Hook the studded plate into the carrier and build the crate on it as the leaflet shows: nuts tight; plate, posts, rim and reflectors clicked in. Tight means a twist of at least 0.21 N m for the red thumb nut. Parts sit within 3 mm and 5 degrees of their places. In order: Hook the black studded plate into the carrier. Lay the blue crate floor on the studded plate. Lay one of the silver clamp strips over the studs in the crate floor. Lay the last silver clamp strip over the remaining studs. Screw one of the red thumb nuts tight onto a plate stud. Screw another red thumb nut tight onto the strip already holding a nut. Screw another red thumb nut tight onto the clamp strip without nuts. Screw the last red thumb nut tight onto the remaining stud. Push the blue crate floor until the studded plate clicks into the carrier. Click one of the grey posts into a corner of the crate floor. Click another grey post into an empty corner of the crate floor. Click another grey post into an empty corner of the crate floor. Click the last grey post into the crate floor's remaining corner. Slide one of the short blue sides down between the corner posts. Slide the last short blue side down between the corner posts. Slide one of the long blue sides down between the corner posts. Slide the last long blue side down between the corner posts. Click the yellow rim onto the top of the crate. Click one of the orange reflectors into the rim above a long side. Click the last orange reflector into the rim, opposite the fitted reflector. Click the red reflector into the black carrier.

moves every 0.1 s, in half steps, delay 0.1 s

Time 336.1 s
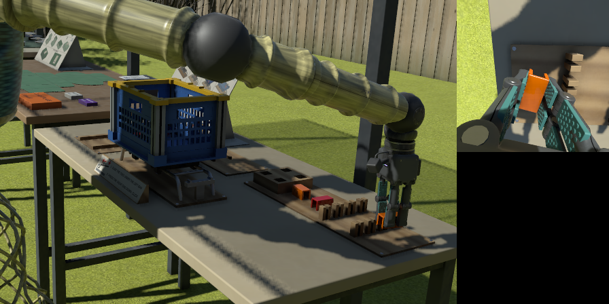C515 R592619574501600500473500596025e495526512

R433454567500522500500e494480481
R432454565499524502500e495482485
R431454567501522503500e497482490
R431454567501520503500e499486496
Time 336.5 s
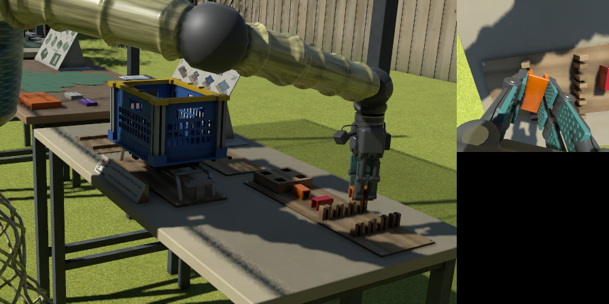C515 R577609588501600499489501599025e493521507

R432454565499522502500e502486501
R432454565500522500500e502486501
R431454567500522500500e504488506
R431454567499520502500e508488513
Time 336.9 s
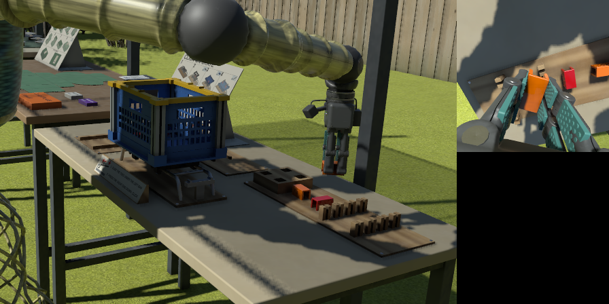C515 R563599602500600499505501600025e493518507

R431454567499520502500e509486516
R431454567501522503500e508490518
R431454567501522503500e511490523
R432454565500520500500e513488528
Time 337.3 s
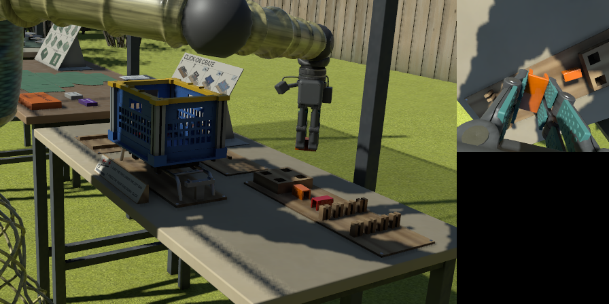C515 R548589616500600499521501598025e495515509

R432456565500520500500e513488528
R434454566499520502500e516486538
R434456566499520502500e517486542
R434454566500522500500e516486540
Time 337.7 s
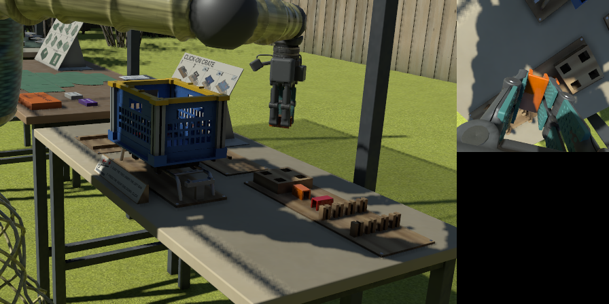C515 R533579630499600499536501593025e498512516

R432454565500522500500e516486544
R432456565499520502500e517486548
R433458567502520501500e516482550
R431462569502520501500e516486557
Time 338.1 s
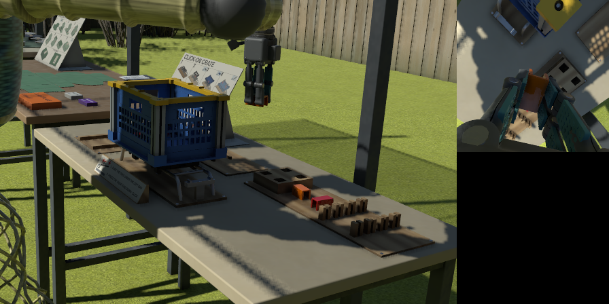C515 R518569644499600498551502586025e501509526

R431464569500520500500e515488559
R431468569499520502500e515488565
R428474570499522502500e514492569
R428480570500522500500e511490570
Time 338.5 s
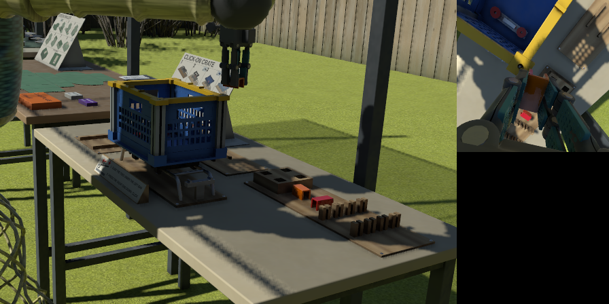C515 R502561658498600499564502577025e504506539

R428482570502520501500e509490569
R428486570502522501500e507492577
R430496566500526500500e505500574
R445526553500524500500e504516561
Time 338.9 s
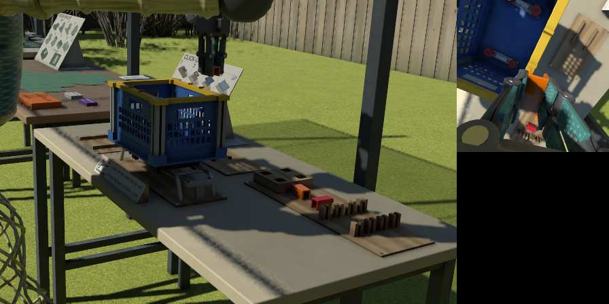C515 R486557674498600499576502565025e506504555

R466550537502518501500e500522540
R484542515
R497512503
hold
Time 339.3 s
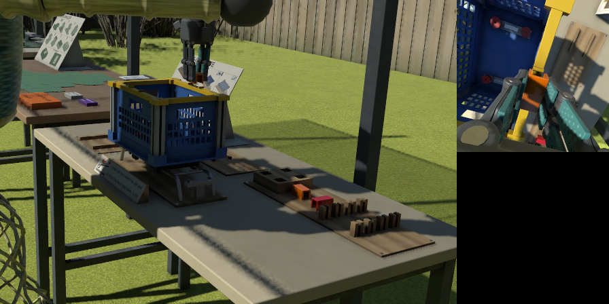C515 R478564682498600499584502555025e506507565

hold
hold
hold
R501502498
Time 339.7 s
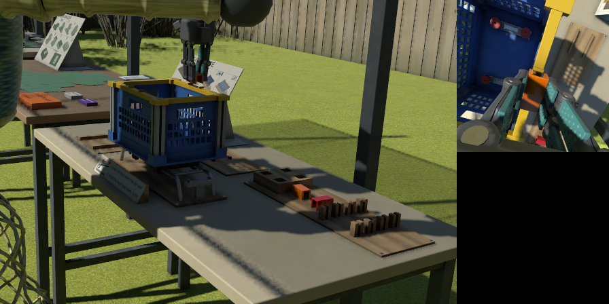C515 R478564682498600500584502555025e506507565

R501502498
hold
hold
R501506498499502497500
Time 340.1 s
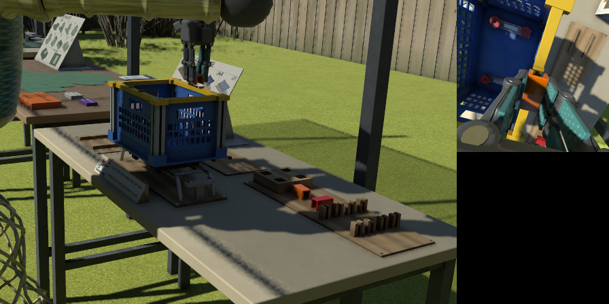C515 R478565682498600500584502555025e506507564

R501510496
R501510498
R500510500
R500510500
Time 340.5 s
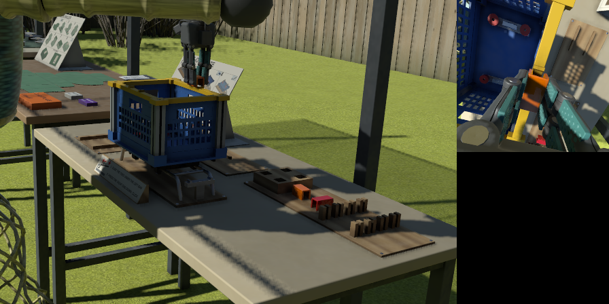C515 R478567681499600499584502554025e506507564

R500508500e499508502
R500508500e499508502
R500508500e499506502
R500506500e499506502
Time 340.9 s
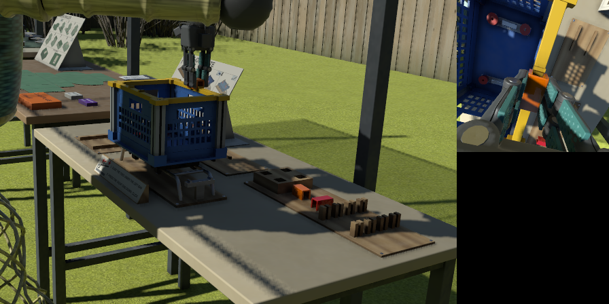C515 R478568681499600499584502554025e506509564

hold
hold
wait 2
R499506502
R499510502
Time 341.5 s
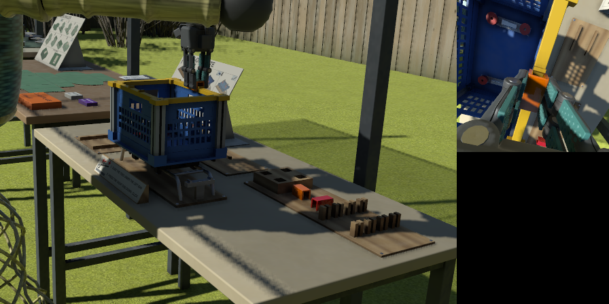C515 R478569681499600499584502554025e506510564

R500512500
R500512500
R500510500
R500508500
